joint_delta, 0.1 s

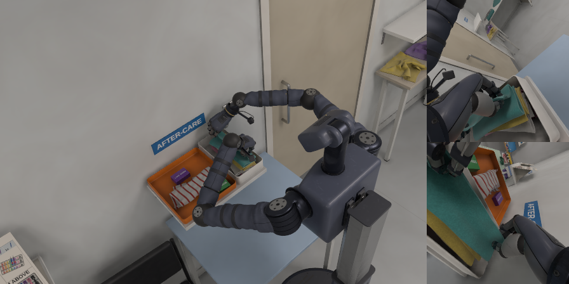R joints 94 14 -94 60 112 -46 -66, 693 32 432, 47 4 -88, -9 100 0, 0, tips 16 42 123, 21 57 126, 4 54 124, -12 50 121, -27 51 110. L joints 65 31 -54 112 73 -78 -21, 493 25 430, 28 2 -96, -7 100 0, 1, tips 16 -41 123, 20 -57 125, 4 -57 125, -13 -53 122, -27 -54 109. Torso joints 876. Base. Camera -460 776 1763, 60 -37 -71, -63 -77 -13

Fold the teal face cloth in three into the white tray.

R501486487491508512500500t500508497i499493497m500498500r500500500l500500500 L489516503505504506488499t500494498i500505499m500501499r500500500l500500500 B500500500
